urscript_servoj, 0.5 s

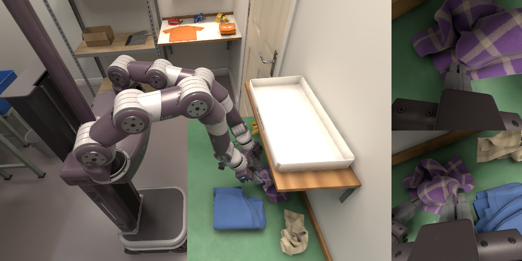R joints -11 55 20 94 28 -28 -9, 576 -142 867, 62 -11 -77, -17 -99 0, 7. L joints -15 90 -5 67 -71 -20 44, 620 -33 780, 44 -45 -78, -72 -70 0, 2. Torso joints 775. Base. Camera 372 -583 1653, -4 68 -73, 100 -2 -7
servoj([-0.1886, 0.9581, 0.3410, 1.6348, 0.4887, -0.4974, -0.1549]) # right
rq_move(236) # right
servoj([-0.2588, 1.5637, -0.0787, 1.1704, -1.2373, -0.3446, 0.7756]) # left
rq_move(249) # left
set_torso([0.775])
set_base([0.000, 0.000, 0.0000])

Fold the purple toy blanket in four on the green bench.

servoj([-0.2078, 0.8778, 0.3869, 1.7263, 0.4455, -0.5532, -0.0959]) # right
servoj([-0.2574, 1.2740, 0.1013, 1.4223, -0.7004, -0.3774, 0.3506]) # left
rq_move(247) # left
